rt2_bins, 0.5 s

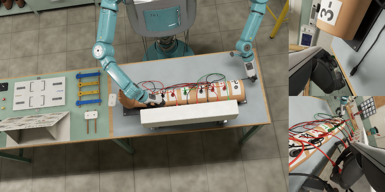R 603 -89 195, 34 0 -94, -1 100 0, 1, tips 17 35 107, 19 57 107, 7 45 63. L 431 495 61, 2 45 -89, -100 2 -1, 8, tips 17 -30 106, 18 -64 108, 6 -43 74. Base. Camera 1070 14 1808, -32 -10 -94, 8 99 -13

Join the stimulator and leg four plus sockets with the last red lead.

0 138 126 129 128 128 128 255 129 130 126 129 126 126 128 128 128 128 128 128 128 128 128 233 128 128 128 128 128 128 128 128 128 128 128 128
